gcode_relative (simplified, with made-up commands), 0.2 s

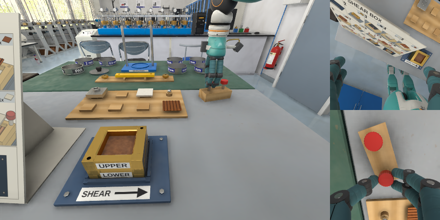R 561 -387 67, 0 0 -100, -92 40 0, 20, tips 0 -19 145, 12 19 147, -12 17 146. L 504 206 425, 0 0 -100, 0 -100 0, 126, tips 0 75 145, 12 -74 147, -12 -74 147. Base. Head -25 33. Camera 189 -38 258, 76 -35 -54, -42 -91 0

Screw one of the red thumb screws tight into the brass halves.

T1 G91 G1 X0.0 Y0.0 Z0.0 A0.0 B0.0 C0.0 S11.8
T1 M100 (thumb) 0.0 9.6 -2.6
T1 M100 (index) 0.0 -8.9 -2.4
T1 M100 (middle) 0.0 -8.8 -2.0
